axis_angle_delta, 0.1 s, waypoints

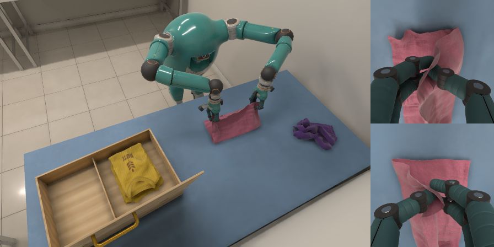R 547 -133 104, 11 8 -99, -99 7 -10, 0, tips 0 -2 142, 12 5 145, -12 3 144. L 570 129 105, 10 -3 -99, 99 -8 11, 0, tips 0 2 141, 12 -4 144, -12 -5 145. Base. Camera 1076 -608 1030, -50 29 -82, 43 90 5

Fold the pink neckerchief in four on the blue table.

right position: 0.8 0.2 -0.1; rotation: 0.66 0.24 -0.71 0.7; thumb: 0.0 2.0 -1.2; index: 0.0 -1.8 -1.0; middle: 0.0 -1.6 -0.9
left position: 0.7 0.3 0.0; rotation: 0.20 -0.67 -0.71 0.5; thumb: 0.0 -1.7 -1.1; index: 0.0 1.4 -0.7; middle: 0.0 1.7 -1.0
base: -0.7 0.2 -0.5
